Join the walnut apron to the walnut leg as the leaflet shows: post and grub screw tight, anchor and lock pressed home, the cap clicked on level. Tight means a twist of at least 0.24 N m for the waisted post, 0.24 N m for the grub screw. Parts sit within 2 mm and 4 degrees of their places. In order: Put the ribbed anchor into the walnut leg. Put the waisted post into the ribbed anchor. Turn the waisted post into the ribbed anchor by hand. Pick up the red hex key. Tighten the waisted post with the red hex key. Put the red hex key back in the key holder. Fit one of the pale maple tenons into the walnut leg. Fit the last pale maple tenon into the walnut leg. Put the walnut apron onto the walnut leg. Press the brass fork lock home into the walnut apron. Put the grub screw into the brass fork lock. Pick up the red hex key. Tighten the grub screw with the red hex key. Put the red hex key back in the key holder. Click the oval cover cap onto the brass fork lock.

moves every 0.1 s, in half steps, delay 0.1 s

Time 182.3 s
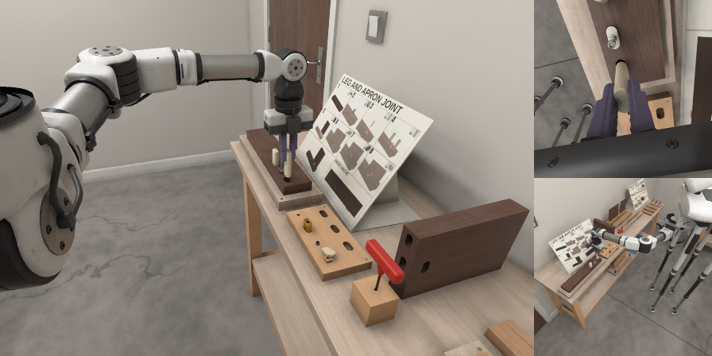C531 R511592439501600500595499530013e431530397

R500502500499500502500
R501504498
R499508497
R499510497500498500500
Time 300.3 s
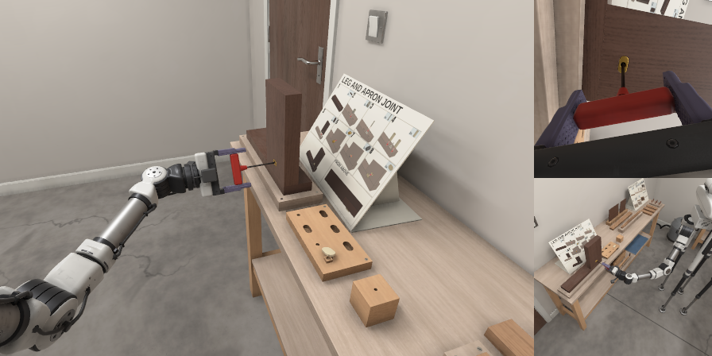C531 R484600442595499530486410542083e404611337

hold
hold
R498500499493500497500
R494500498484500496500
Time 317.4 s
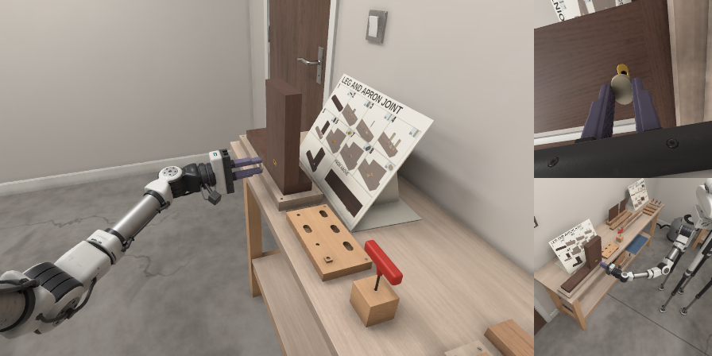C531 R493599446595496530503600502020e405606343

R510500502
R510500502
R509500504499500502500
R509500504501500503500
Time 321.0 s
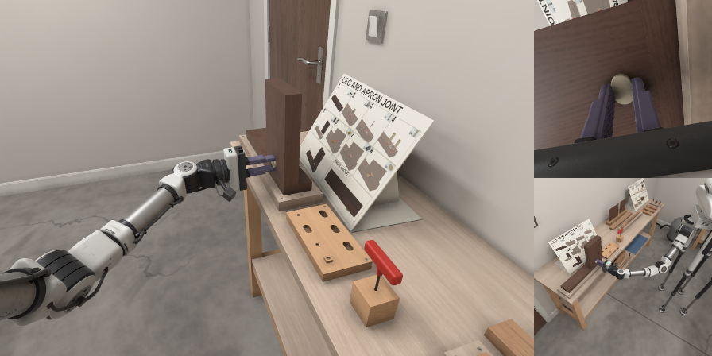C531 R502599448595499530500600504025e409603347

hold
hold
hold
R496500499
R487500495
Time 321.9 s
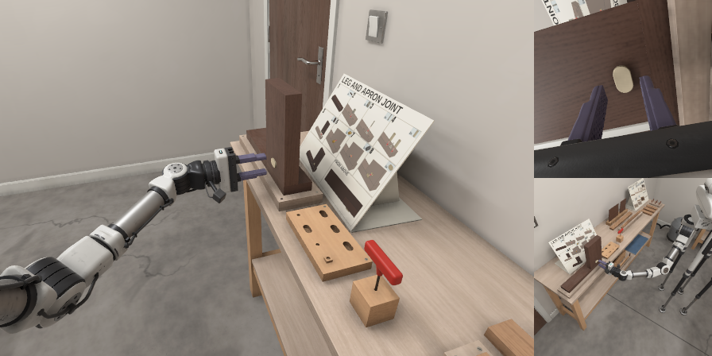C531 R492599445595500531499600504037e404606343

R427498478
R429500479
R443500482
R460500487
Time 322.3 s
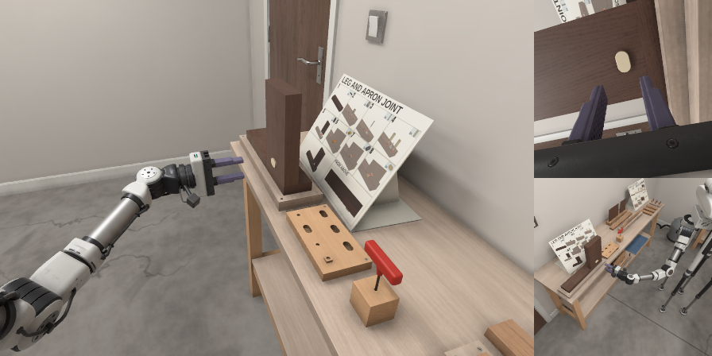C531 R478599441595499531499600504037e397610336

R479500492
hold
R498500499
hold
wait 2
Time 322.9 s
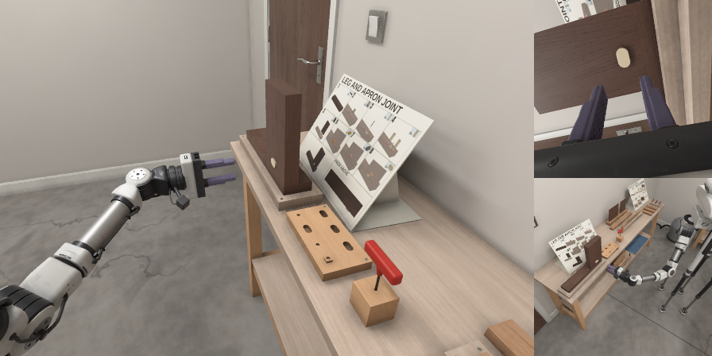C531 R475599439595499530499600504037e395611335

hold
R497500501
hold
hold
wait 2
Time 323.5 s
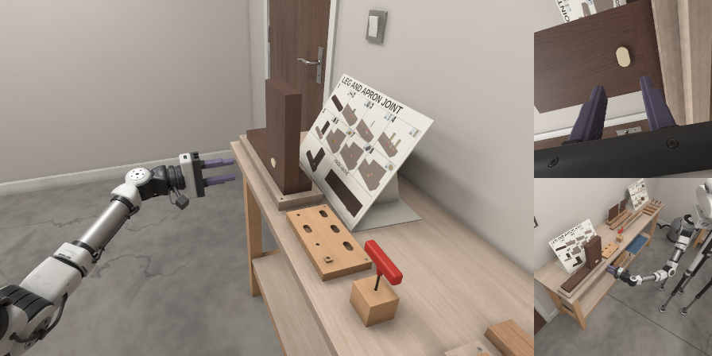C531 R475599440595499530499600504037e395611335

hold
hold
hold
hold
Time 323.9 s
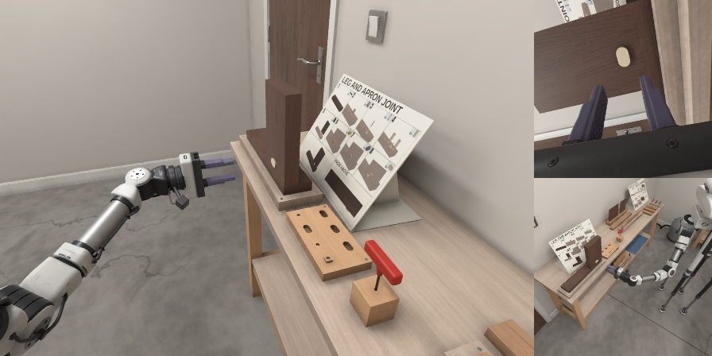C531 R475599440595499530499600504037e395611335

hold
hold
hold
hold
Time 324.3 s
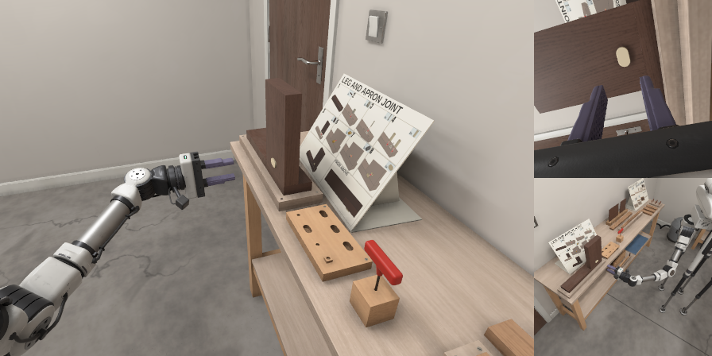C531 R475599440595499530499600504037e395611335

done
